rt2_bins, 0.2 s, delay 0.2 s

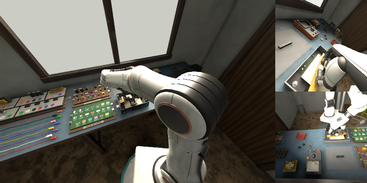R 497 248 46, 0 1 -100, 56 -83 -1, 14, tips 24 41 155, 25 92 157, 8 62 106, -14 57 93, -31 56 84. Base. Head 4 45. Camera 21 164 606, 70 5 -71, 8 -100 0

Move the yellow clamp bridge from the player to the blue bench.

0 128 128 131 128 128 128 233 128 128 128 128 126 128 128 128 128 128 128 128 128 128 128 128 128 128 128 128
